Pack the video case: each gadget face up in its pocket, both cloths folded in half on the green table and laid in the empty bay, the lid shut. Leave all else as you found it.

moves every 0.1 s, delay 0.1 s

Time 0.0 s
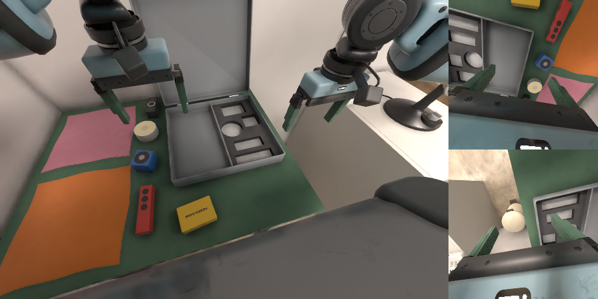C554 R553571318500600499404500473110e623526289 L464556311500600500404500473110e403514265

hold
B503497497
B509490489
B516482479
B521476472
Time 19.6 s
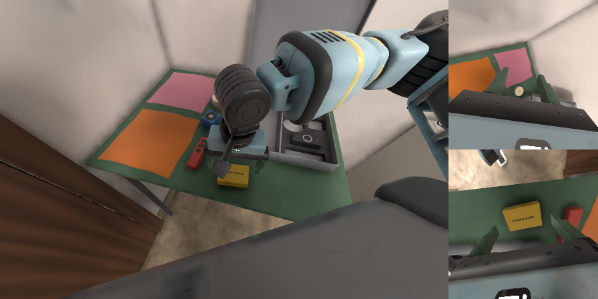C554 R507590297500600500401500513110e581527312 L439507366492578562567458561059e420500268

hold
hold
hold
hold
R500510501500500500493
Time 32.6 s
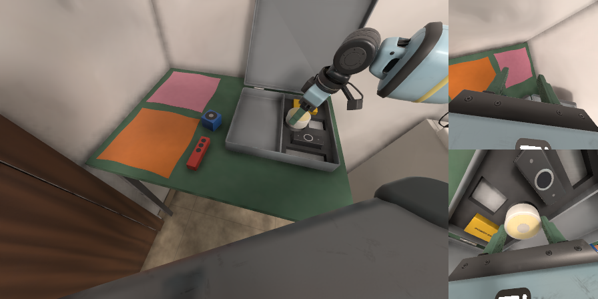C554 R562590345486598514429500429070e627534286 L438506366492578562567458562059e420500267

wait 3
R499501500
R499503501
R499505501
R498505501
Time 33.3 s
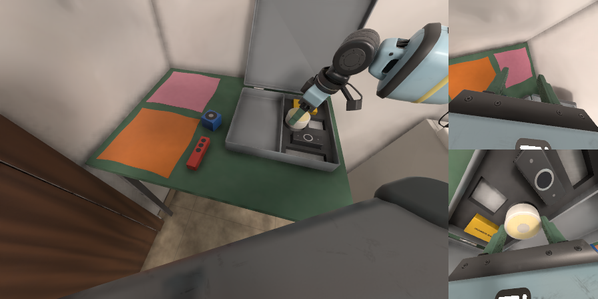C554 R562591345486598514429500429070e627535286 L438506366492578562567458562059e420500267

R498505501
R499505500
R500505500
R500505500
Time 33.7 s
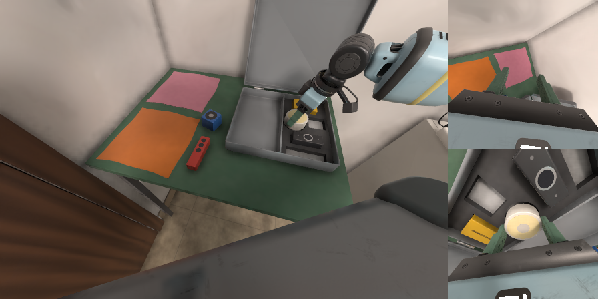C554 R562593346486598515429500429070e627535287 L438506366492578562567458562059e420500267

R500505500
R500505500
R500505500
R500505500
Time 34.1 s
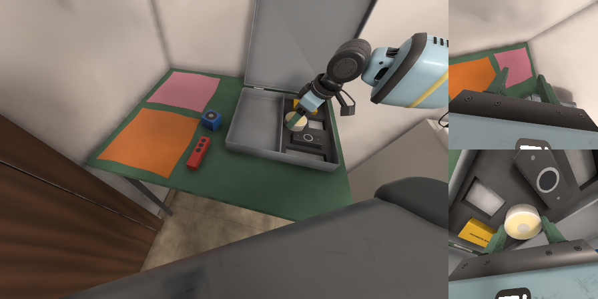C554 R562596346486598514429500429070e627536287 L438506366492578562567458562059e420500267

R500503500
hold
hold
R500500500
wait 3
R500500500500500500510
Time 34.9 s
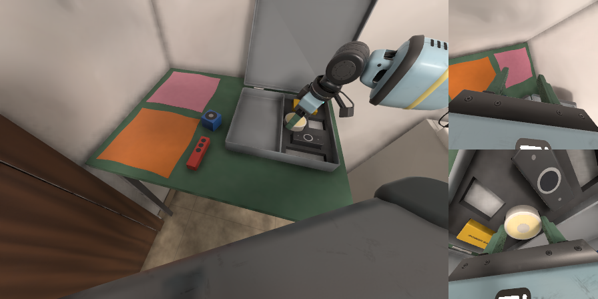C554 R562597346486598514429500429070e627536287 L438506366492578562567458562059e420500267

hold
hold
hold
R500496500
R500484500
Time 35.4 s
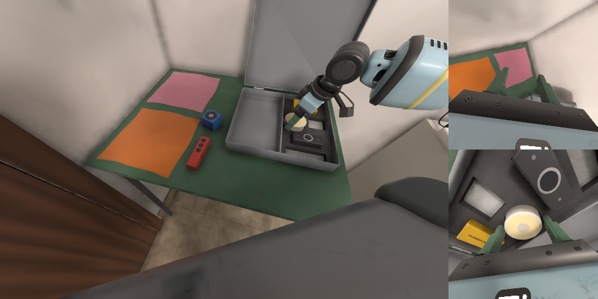C554 R562597346486598514429500429080e627536287 L438506366492578562567458562059e420500267

R496472498500501500500
R487466495499505500500
R476470491497510500495
R463484486496514500500e480489519
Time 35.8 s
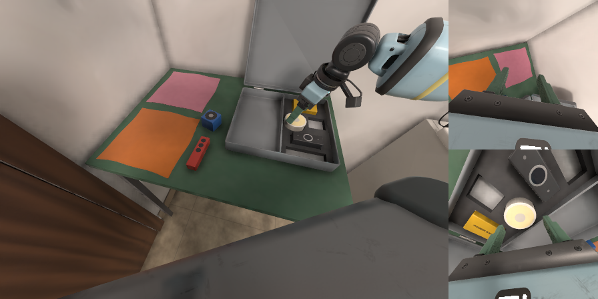C554 R559586345486598515427500432080e626534288 L438506366492578562567458562059e420500267

R454496483495517500497e474491523
R451500482495519500500e469493525
R451501482495519500496e465494525
R451500482495519500500e463493524
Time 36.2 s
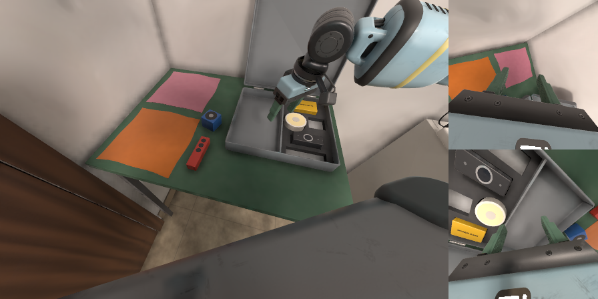C554 R541582338489599511413496452072e615530297 L438506366492578562567458562059e420500267

R451500482495519499497
R452500482496519499500
R451500482496520500496
R451501482496520499500
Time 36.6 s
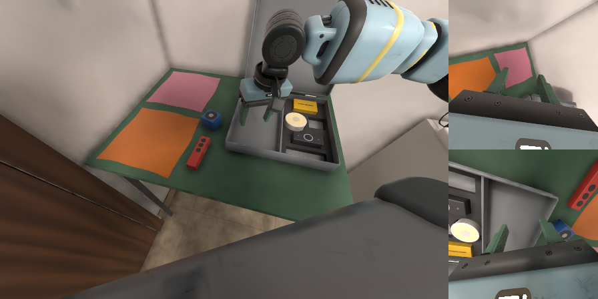C554 R520582330494600507403495478065e598527307 L438506366492578562567458562059e420500267

R451500482497519499497e451493513
R451500482497519499500e451492509
R452501482497519499497
R452503482497519498500
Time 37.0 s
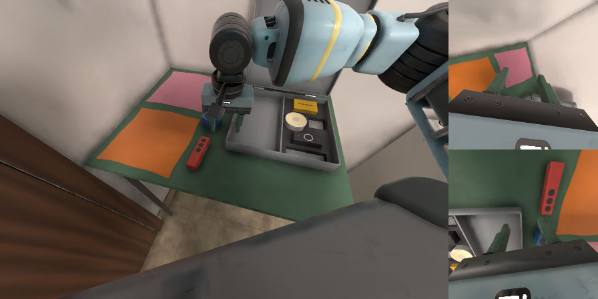C554 R499582323497600503400497508058e576525312 L438506366492578562567458562059e421500267

R458508485498516498500
R473517490499510499500
R488519495499505500500
R497511499
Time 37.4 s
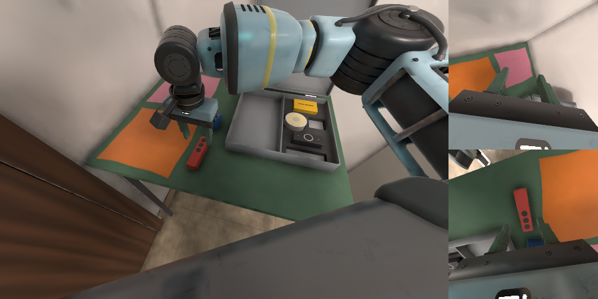C554 R482586316501600500405501530055e558527313 L439506366492578562567458562059e421500267

hold
hold
R500500500
hold
hold
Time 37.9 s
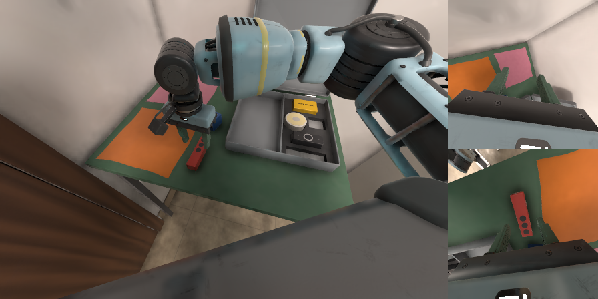C554 R480589316500600500405500531055e557528313 L439506366492578562567458562059e420500267

hold
R501511500500500500494
R501521500500499500487e500508501
R501524500e500510501
R500520501e499507500
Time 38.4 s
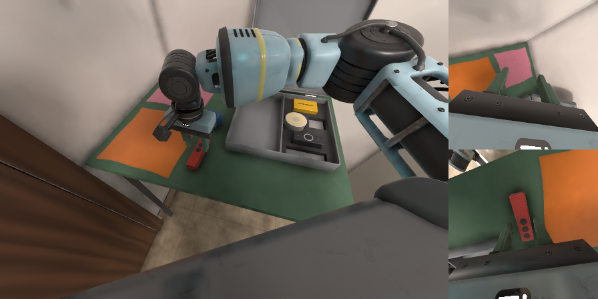C554 R481594316500600500405501531042e557530313 L438505365492578562567458562059e421499267

R500512500e500505500
hold
hold
R500499501500500500481
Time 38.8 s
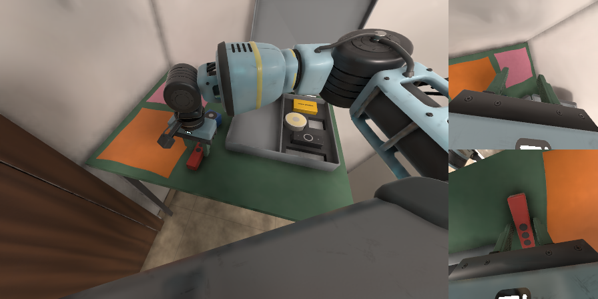C554 R481599316500600500405501531042e557533313 L438506366492578562567458562059e420500267

hold
R500500500
hold
hold
R500500500500500500493
R500500500500500500504
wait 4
R500487500
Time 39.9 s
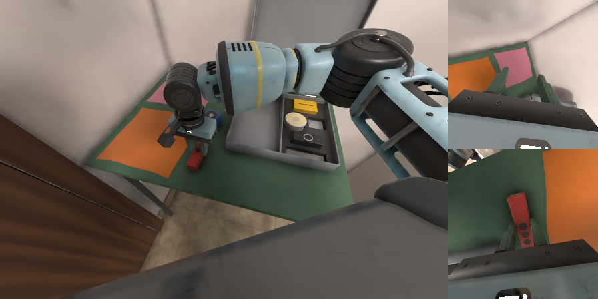C554 R481599316501600500405501531029e557533313 L439506366492578562567458562059e420500267

R501474500500499500500
R507464499500496500500
R514462499500492500500
R523473499500487500500
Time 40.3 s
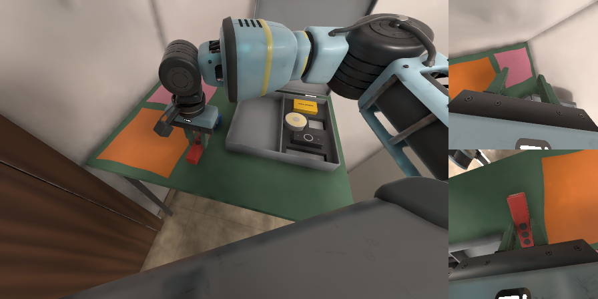C554 R483587316500600500404500526029e558528313 L438506366492578562567458562059e420500267

R529488499500484500500e529491500
R532498499500482500500
R532500499500482500500
R533501499500482499500
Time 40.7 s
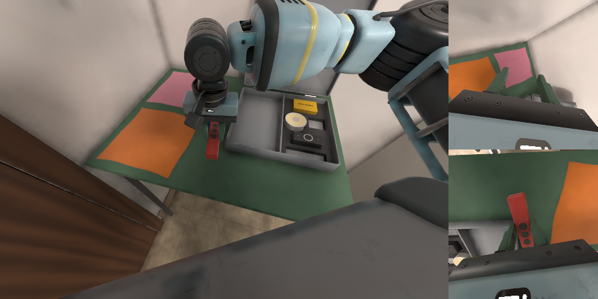C554 R495582315500600500400500502029e570524313 L438506366492578562567458562059e420500267

R533500499500481499500
R532500498500481499500
R531500498499482500500
R532499499499482500500e531500491
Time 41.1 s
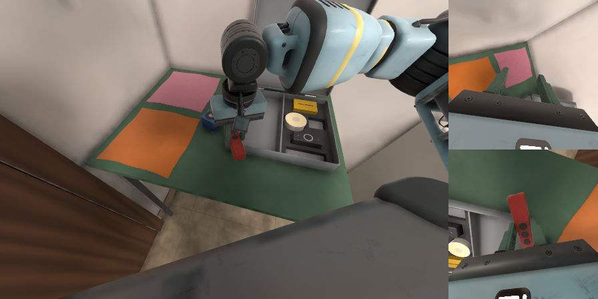C554 R509582315500600500403500474029e584526311 L439506366492578562567458562059e420500267

R532499499500482499500
R532500499500482499500
R532501499500482500500
R532500499500482500500
